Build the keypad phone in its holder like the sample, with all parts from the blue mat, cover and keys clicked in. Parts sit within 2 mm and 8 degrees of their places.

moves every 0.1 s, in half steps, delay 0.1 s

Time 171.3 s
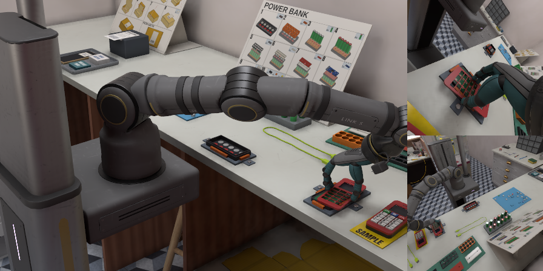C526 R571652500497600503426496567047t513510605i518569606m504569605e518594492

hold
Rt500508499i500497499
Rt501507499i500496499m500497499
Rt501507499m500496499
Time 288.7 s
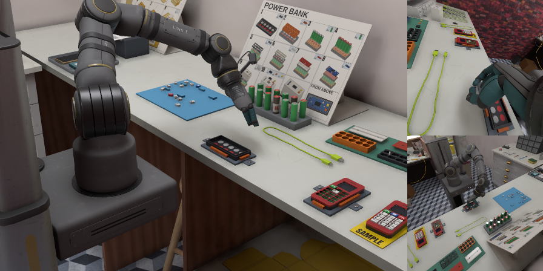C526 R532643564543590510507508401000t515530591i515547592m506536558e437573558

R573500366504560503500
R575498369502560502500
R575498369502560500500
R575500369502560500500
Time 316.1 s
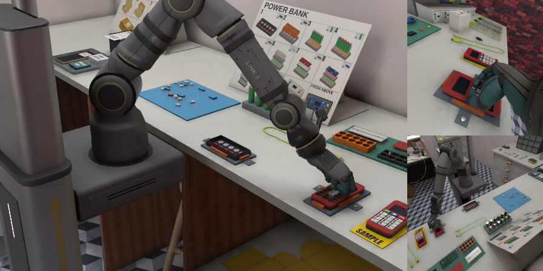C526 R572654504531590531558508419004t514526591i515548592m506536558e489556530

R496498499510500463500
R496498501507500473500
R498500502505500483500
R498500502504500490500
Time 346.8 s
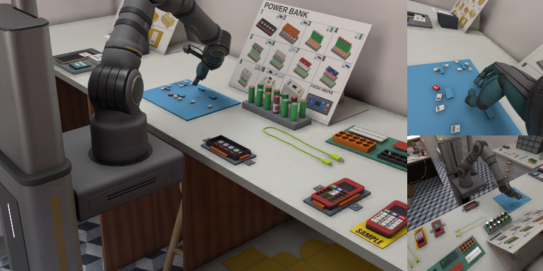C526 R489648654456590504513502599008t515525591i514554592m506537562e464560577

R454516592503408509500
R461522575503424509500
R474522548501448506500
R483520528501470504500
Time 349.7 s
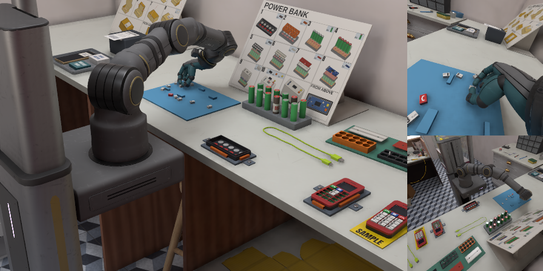C526 R478657670456587478455500589000t515529591i516548592m506537562e474595594

Rt500500499i500498499
Rt500501498m500500498
Rt500503498i500497498
Rm500500497
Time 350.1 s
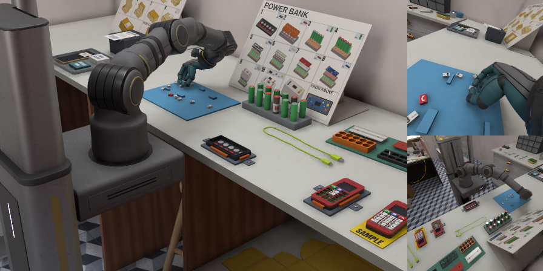C526 R478657670456587478455500590000t515528591i516546592m506537561e474595594

hold
hold
R502496498
R502492498
R500486498
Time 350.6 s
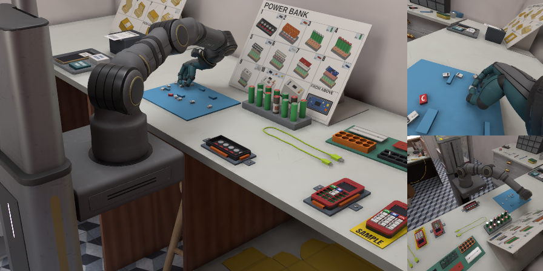C526 R478657670456587478455500590000t514528591i516546592m506537558e474595594

R500478498
R500466500
R502454498
R505442495500504500500
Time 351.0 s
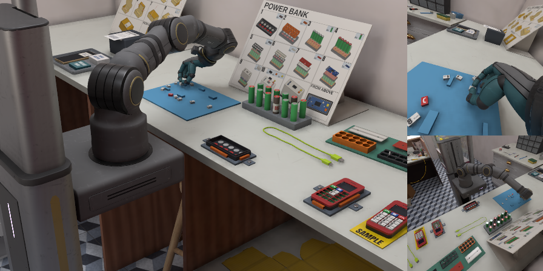C526 R478654670456587478455500590000t514528591i516546592m506537558e474593593

R510434490500508500500
R520430477500520500500e479420478
R532432465500532498500
R549438448500548498500
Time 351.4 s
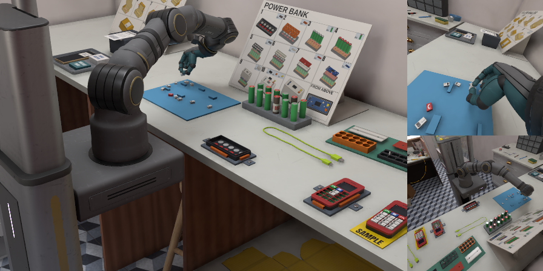C526 R479645669456587480459500591000t514528591i516546592m506537558e473586592

R560448433498560498500
R570462421498570500500
R573476415496576499500
R576488413496578499500
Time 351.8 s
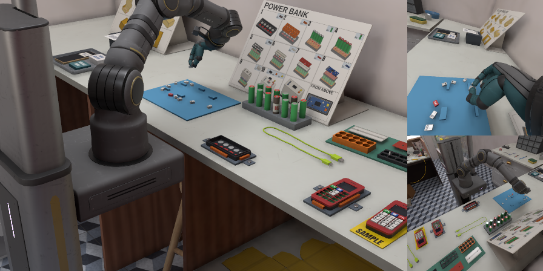C526 R487637661453588493486500599000t514528591i516546592m506537558e468568583

R576496411496578499500
R574500409496578499500
R574500409496580499500
R572500409496580499500e472454438
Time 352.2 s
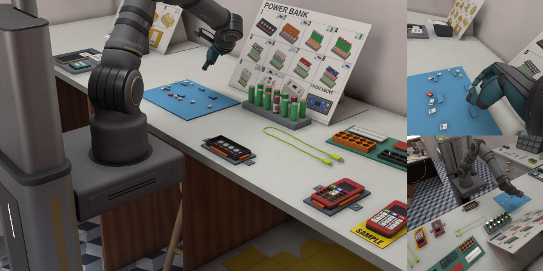C526 R498635649454588512528502596000t514528591i516546592m506537558e465556572

R570500410496580499500
R568500408496578499500
R568500408496578501500
R567500406496578501500
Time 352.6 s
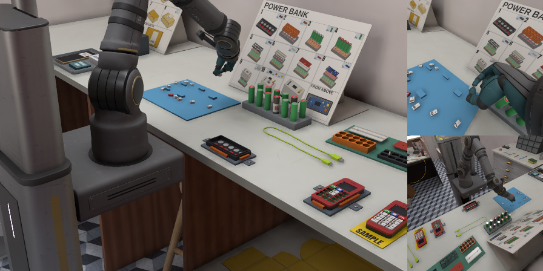C526 R510635636463588529566503575000t514528591i516546592m506537558e461549562

R564502407496580501500
R562502409496578501500
R557500412498576502500
R550500419498566502500
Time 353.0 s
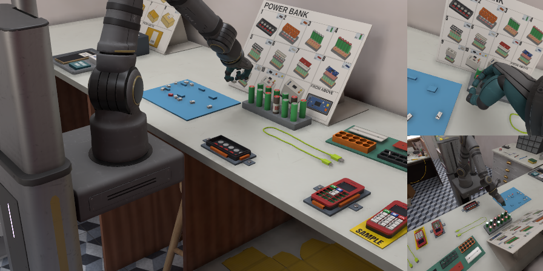C526 R520635621477589540591505542000t514528591i516546592m506537558e458545554

R542502430498558502500
R539502438498552500500
R536502441498550502500
R540502432498556502500
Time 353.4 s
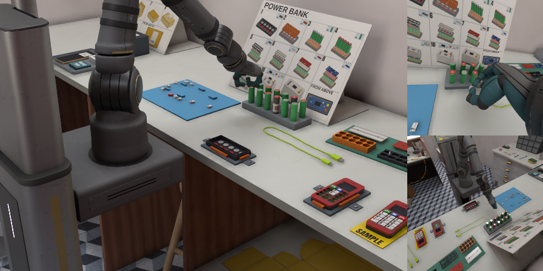C526 R528636610490589545599506509000t514528591i516546592m506537558e456544550

R546498419498566502500
R550494409498574500500
R551492403498580500500
R549494401500580500500
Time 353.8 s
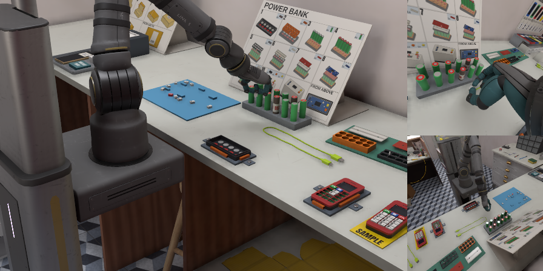C526 R534636598503589545597508477000t514528591i516546592m506537558e446548562

R548496397500582502500
R546500394500582502500
R544500394500582502500
R542502394500580502500
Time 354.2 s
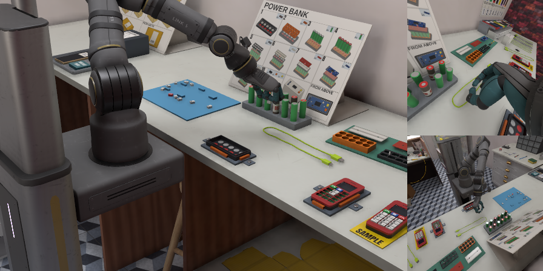C526 R542635582521589540579509439000t514528591i516546592m506537558e438563581

R541500391500580502500
R539502391499580504500
R537500391499580504500
R535502388502580502500
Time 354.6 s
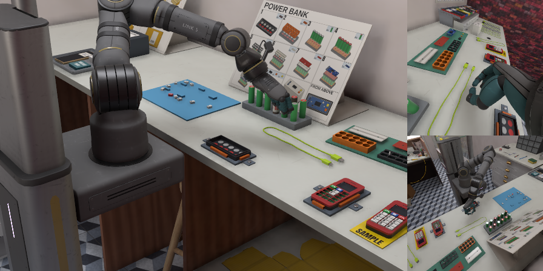C526 R549635566535590528546510412000t514528591i516546592m506537558e443577592

R535500388502580502500
R533502388502580502500
R533500388502580502500
R533500386502580502500
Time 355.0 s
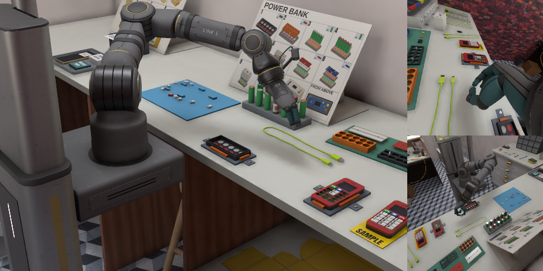C526 R554636548542590512505511401000t514528591i516546592m506537558e458586596

R531500392502576500500e616540471
R522500419500556500500
R512500453500534500500
hold
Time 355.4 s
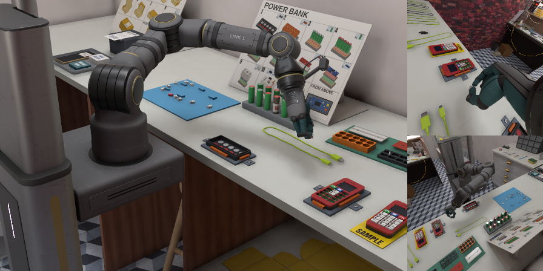C526 R559636531543590496465512407000t514528591i516546592m506537558e475592592

R501500494500504500500
R500500498
hold
R503500494500504500500
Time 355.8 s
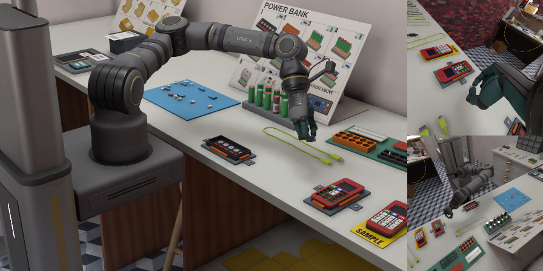C526 R560636529542590493459512409000t514528591i516546592m506537558e478593591

R512498467502522500500
R519500434502546500500
R528504409502564500500
R530512397502572500500
